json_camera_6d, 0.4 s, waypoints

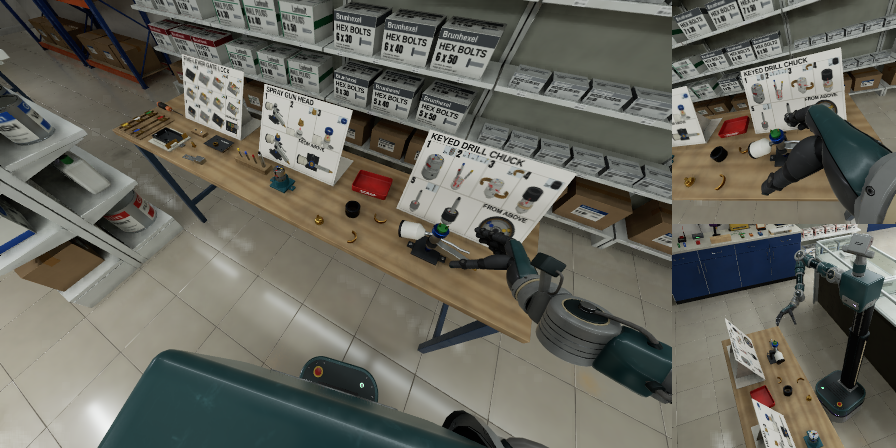R 305 55 517, -52 -11 85, 72 -59 37, 96, tips 15 -12 123, 21 106 124, 4 106 125, -13 107 122, -28 104 102. Base. Head 14 55. Camera 706, 0 -57 -82
{"arm": {"position": [0.305, 0.055, 0.517], "rotation": [-0.463, -0.797, -0.388, 0.716, -0.594, 0.366], "gripper": 0.096, "thumb": [0.015, -0.012, 0.123], "index": [0.021, 0.106, 0.124], "middle": [0.004, 0.106, 0.125], "ring": [-0.013, 0.107, 0.122], "little": [-0.028, 0.104, 0.102]}, "base": [0.000, 0.000, 0.000], "head": [0.251, 0.967]}

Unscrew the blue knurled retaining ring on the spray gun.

{"arm": {"position": [0.316, 0.066, 0.518], "rotation": [-0.420, -0.837, -0.351, 0.757, -0.536, 0.374], "gripper": 0.096, "thumb": [0.015, -0.012, 0.123], "index": [0.021, 0.106, 0.124], "middle": [0.004, 0.106, 0.125], "ring": [-0.013, 0.107, 0.122], "little": [-0.028, 0.104, 0.102]}, "base": [0.000, 0.000, 0.000], "head": [0.251, 0.967]}
